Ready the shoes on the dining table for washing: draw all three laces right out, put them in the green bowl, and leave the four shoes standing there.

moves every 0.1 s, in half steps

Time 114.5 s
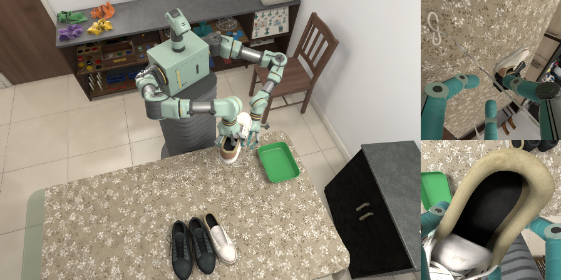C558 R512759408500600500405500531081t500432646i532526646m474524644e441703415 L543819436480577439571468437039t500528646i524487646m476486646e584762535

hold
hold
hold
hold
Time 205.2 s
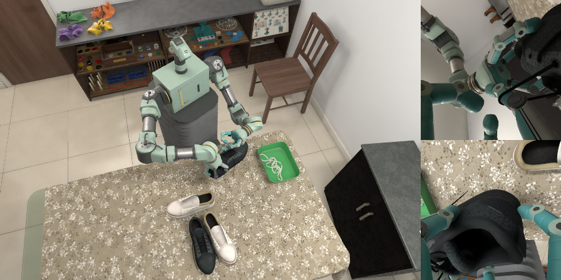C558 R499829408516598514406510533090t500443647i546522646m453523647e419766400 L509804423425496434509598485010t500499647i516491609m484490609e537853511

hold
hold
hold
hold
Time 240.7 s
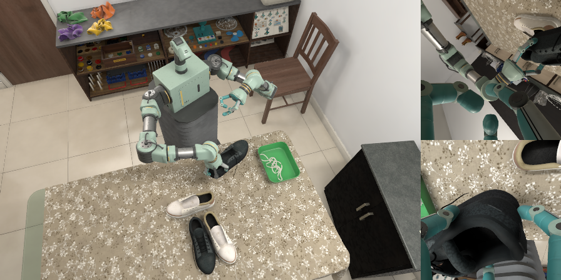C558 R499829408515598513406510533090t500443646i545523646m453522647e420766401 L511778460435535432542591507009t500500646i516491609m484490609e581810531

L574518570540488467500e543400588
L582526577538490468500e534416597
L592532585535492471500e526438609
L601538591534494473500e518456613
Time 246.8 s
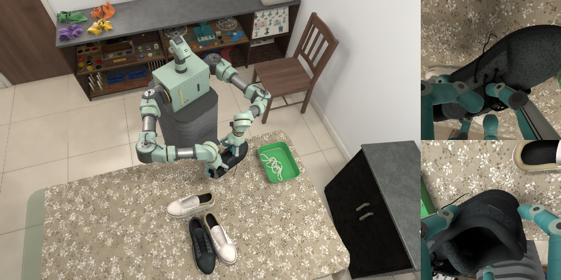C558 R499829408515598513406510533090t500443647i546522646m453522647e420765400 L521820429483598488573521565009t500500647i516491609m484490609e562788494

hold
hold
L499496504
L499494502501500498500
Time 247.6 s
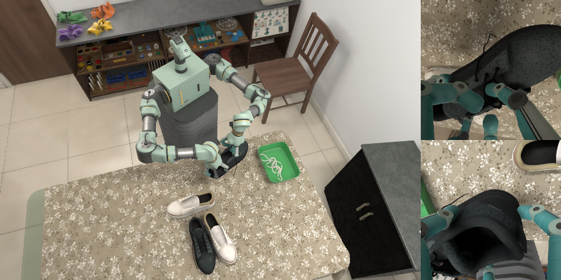C558 R499829408515598513406510533090t500443647i546522646m453522647e420765400 L520819429484598488573520565009t500500647i516491609m484490609e561787493

L485496489t500501500
L483498488
L485500489496500505500t500499499
L488502492491500508500
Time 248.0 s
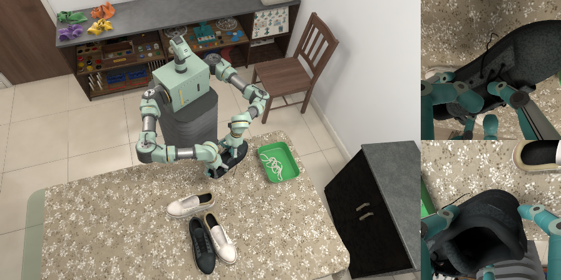C558 R499829408515598513406510533090t500443647i546522646m454523647e419765400 L518819427484598489573519566011t500503648i516491609m484490609e559786491

L490506493487500513500t500496498
Rt499530496i480488497m529474490 L493506496487500513500t500495498
L494504498490500511500
Lt500494497
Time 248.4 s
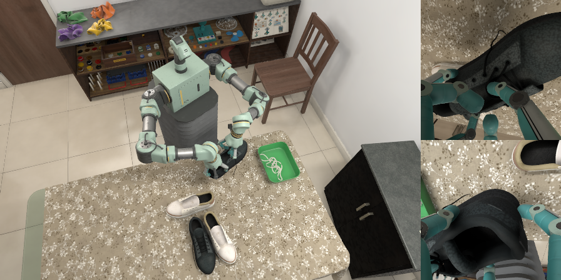C558 R499829408515598513406510533090t500443647i547522646m454523647e419765400 L517820425479597484572526564011t500503648i516491609m484490609e560791492

hold
hold
Lt500496498
hold
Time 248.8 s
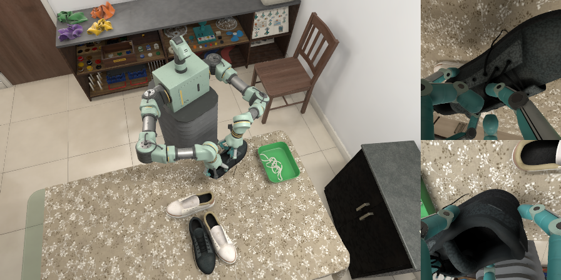C558 R499829408515598514406510533090t500443647i547522646m454523647e419765400 L517820425477596482571529564009t500500647i516491609m484490609e560792493

Rt499529496i479488497m528473490
hold
hold
L497494503503500497500
L497488503507500492500
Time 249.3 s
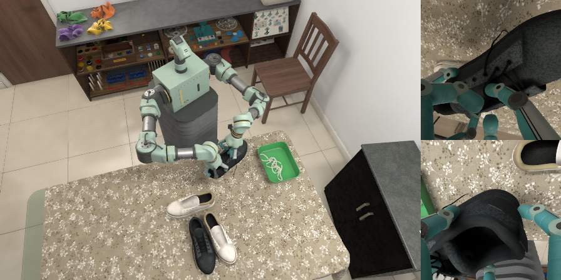C558 R499829408515598514406510533090t500443647i547522646m454523647e419765400 L517820425477596482571529564009t500499646i516491609m484490609e560792493

L497484503510500489500
Rt499530496i478488497 L497482501511500487500t500498499
L497482501513500485500
L499482502513500485500e472468476
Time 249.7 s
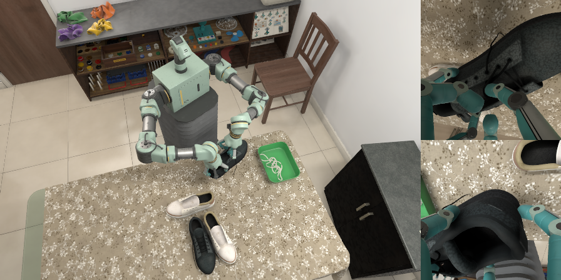C558 R499829408515598514406510533090t500443647i546523646m454523647e419765400 L517819425483598487572522565010t500499646i516491609m484490609e558786490

Rt499528496i478488496m528473490 Lt500499499e480474483
L501490504
Rt499527496 Lt500501500
Lt500502501
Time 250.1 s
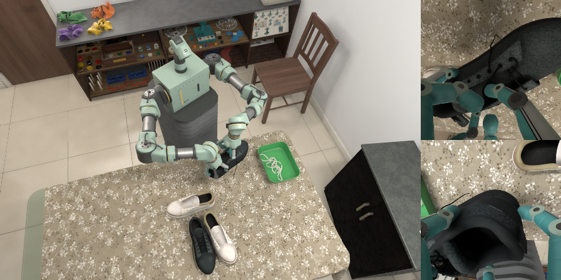C558 R499829408515598513406510533090t500443647i545523646m453522647e420765400 L517817425488599492573515566010t500498645i516491609m484490609e555782488

hold
hold
hold
hold
Rt499528496i480487496
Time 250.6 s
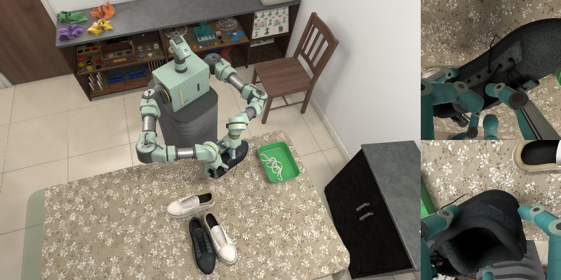C558 R499829408515598513406510533090t500443647i545523646m453522647e420765400 L517817425488599492573514566009t500500646i516491609m484490609e555782488

L499498504494500504500
L499498502487500515500
L499498502478500522500
L499498502474500529500
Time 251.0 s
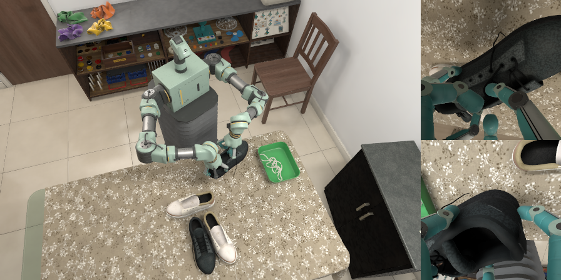C558 R499829408515598513406510533090t500443647i545523646m453522647e420765400 L516817424481597486572523565009t500500646i516491609m484490609e557785490

L499498502471500533500e527588534
L499498502470500534500
L499500502470498534500
L497498501470498534500
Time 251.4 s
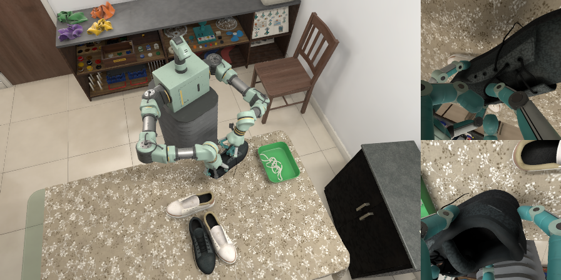C558 R499829408515598513406510533090t500443647i545523646m453522647e420766400 L516817424465589472566545560009t500500646i516491609m484490609e561798495

L500498500467498536500
L500496500465498537500e496608539
Rt499528497i481486497m529475490 L500496500464498539500
L500496500464498541500
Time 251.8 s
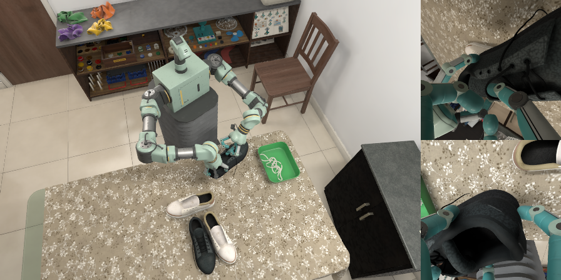C558 R499829408515598513406510533090t500443647i545523646m453522647e420765400 L515817423451577459557564552009t500500646i516491609m484490609e562813501

L500496500463498543500
Rt499529496 L499496497461498542500
L498492499461498542500e452608533
L498484499461498542500e445598526
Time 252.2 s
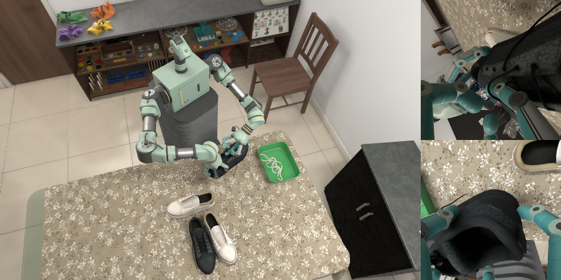C558 R499829408515598513406510533090t500443647i545522646m453522647e420765400 L514816422436552444538585536009t500500646i516491609m484490609e558829507

L497476501461498542500e441588521
L496470501463498543500e438580516
L495468503466500535500e442564511
L492468504471500526500
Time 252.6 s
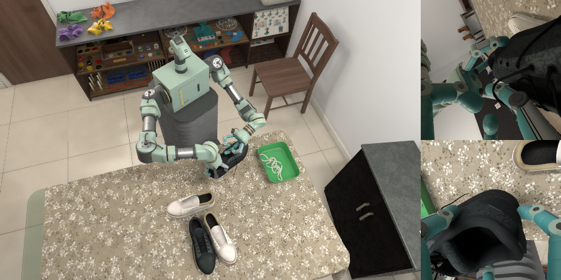C558 R499829408515598513406510533090t500443647i545522646m453522647e420766400 L513812421428530437521595521009t500500646i516491609m484490609e549842510

L492468506476500515500
L489468507480500508500
L489468507484500505500
L489468507484500505500
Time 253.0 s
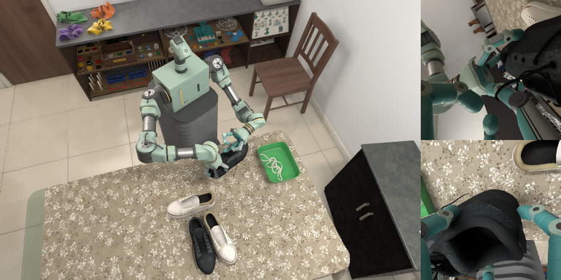C558 R499829408515598513406510533090t500443647i545522646m453522647e420765400 L512807422427517434514599509009t500500646i516491609m484490609e545845510

L489468507484502505500
L489468509482502505500
L491468510482502505500
L491468508482500505500
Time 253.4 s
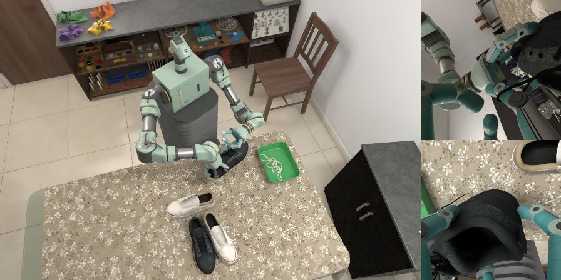C558 R499829408515598513406510533090t500443647i545522646m453522647e420765400 L511803422426510434512599501009t500500646i516491609m484490609e542847509

L489468507484500505500
L489468507484500505500
L491474508486500504500
L494482506
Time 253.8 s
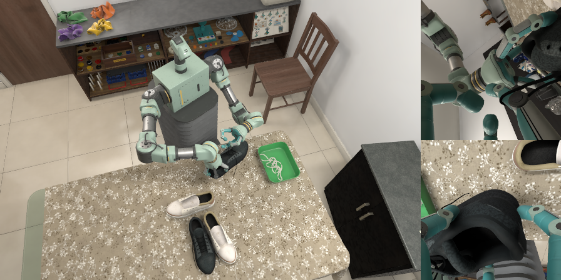C558 R499829408515598513406510533090t500443647i545522646m453522647e420765400 L509798423426502433509599492009t500500646i516491609m484490609e540848508

hold
hold
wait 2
L499494504
L498490506e498496493
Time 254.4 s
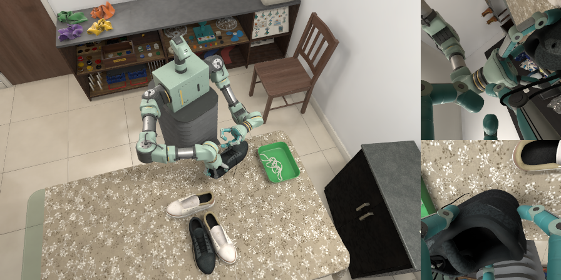C558 R499829408515598513406510533090t500443647i545522646m453522647e420765400 L509797423426501433509599491009t500500646i516491609m484490609e539848508

L498486508e501494492
L497484510499500497500e502494492
L496482511
L498482512
